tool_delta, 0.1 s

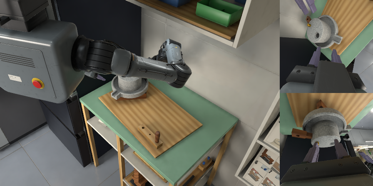R 21 910 1183, -58 77 28, -43 1 -90, 52. L -198 874 1110, 49 77 41, -37 60 -71, 38. Base. Camera 1125, 0 67 74, 100 -1 0

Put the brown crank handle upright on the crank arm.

R536541481499498501502 L500500500 B500500500
